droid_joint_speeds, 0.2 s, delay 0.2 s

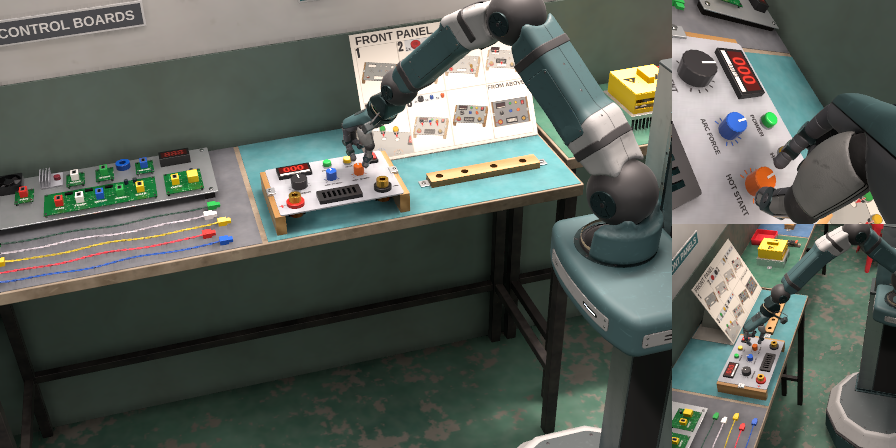R joints 62 37 96 8 0, 375 -550 90, 1 -1 -100, 48 -88 1, 12, tips 16 28 124, 16 66 126, 7 44 74. Torso joints 587. Base. Camera 777 1175 1117, -16 -81 -56, -97 23 -6

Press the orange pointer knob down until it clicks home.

[0.00, -0.01, 0.02, 0.00, 0.00, 0.96, 0.000, 0.009, -0.003, 0.005, -0.021, -0.002, 0.000, 0.000, -0.004, 0.000, 0.000, 0.000, 0.00]
